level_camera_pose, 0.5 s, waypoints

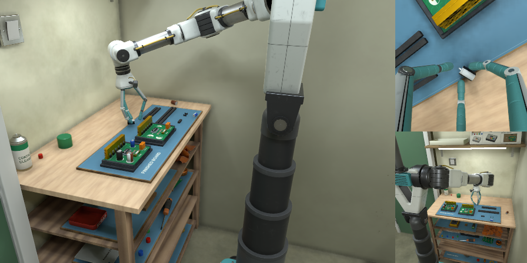R -260 533 1261, 14 99 3, -97 15 -18, 34, tips 0 -24 200, 20 12 199, -21 12 199. Base. Camera 567, 1 42 91, 100 -3 0
R435633565514599503403515482034t500500500i500500500m500500500 B500500500

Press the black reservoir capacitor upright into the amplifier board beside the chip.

R435636565514599503403515482035
